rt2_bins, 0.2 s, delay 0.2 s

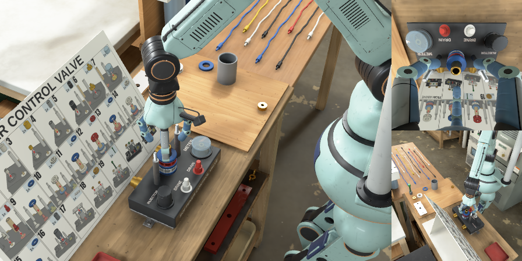R 404 287 141, -1 -1 -100, 51 86 -1, 70, tips 0 -42 145, 37 22 145, -38 22 145. Base. Camera -49 1047 1067, 31 -63 -71, -89 -45 1

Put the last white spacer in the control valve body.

0 137 109 140 128 128 138 131 128 128 128 128 128 128 128 128 128 128 128 128
